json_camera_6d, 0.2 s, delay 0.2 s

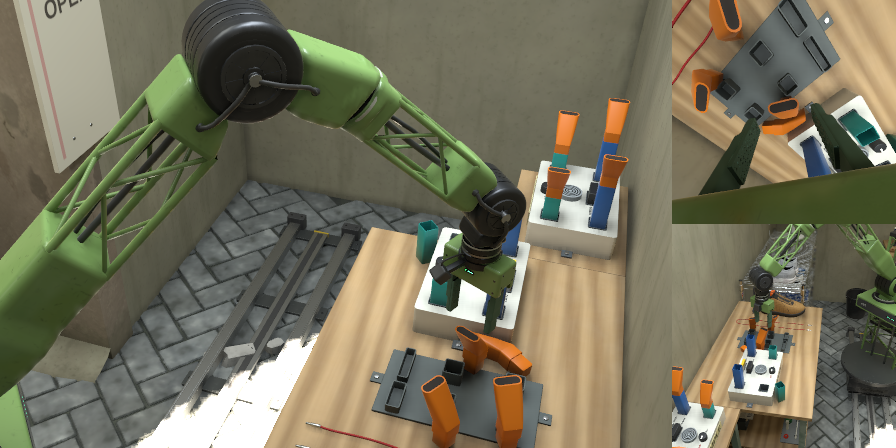R 230 158 1311, -1 81 58, -71 -42 57, 68. Base. Camera 1049, 1 -81 -58
{"arm": {"position": [0.230, 0.158, 1.311], "rotation": [-0.702, 0.411, -0.582, -0.712, -0.415, 0.566], "gripper": 0.068}, "base": [0.000, 0.000, 0.000]}

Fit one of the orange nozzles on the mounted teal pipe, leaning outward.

{"arm": {"position": [0.231, 0.188, 1.333], "rotation": [-0.701, 0.411, -0.582, -0.713, -0.415, 0.565], "gripper": 0.072}, "base": [0.000, 0.000, 0.000]}
